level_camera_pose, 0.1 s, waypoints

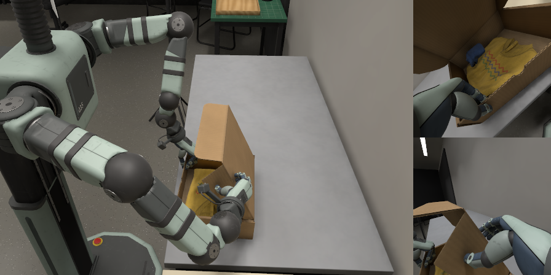R 57 692 667, -34 49 80, 86 -18 47, 48, tips 13 8 105, 17 70 105, 3 68 105, -10 71 103. L -74 857 905, -19 98 -9, -98 -19 3, 0, tips 12 -32 104, 17 -42 105, 4 -44 105, -11 -45 102. Base. Camera 1702, 0 63 78, 100 0 0
R514673417466549580586482547048t500500500i500500500m500500500r500500500 L482714476481598491402481503000t500500500i500500500m500500500r500500500 B500500500

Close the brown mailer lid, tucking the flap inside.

R514674417465549580587484547047t500501499m500500501r500501500 L482714476481598490402481503001t506477490i499507497m500503499r501503499
